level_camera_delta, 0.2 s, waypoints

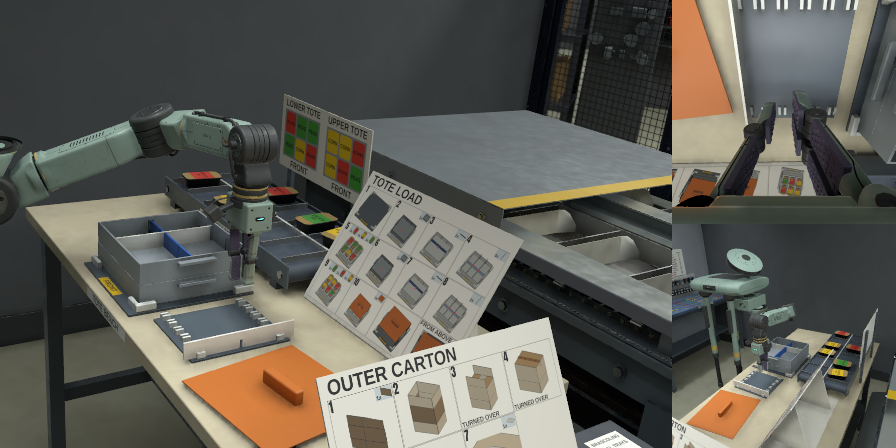R -114 608 1374, -1 100 0, -55 0 83, 18. Base. Camera 1549, 3 34 94, 100 -9 0

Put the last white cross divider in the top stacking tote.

R534538446500500499500 B499500500
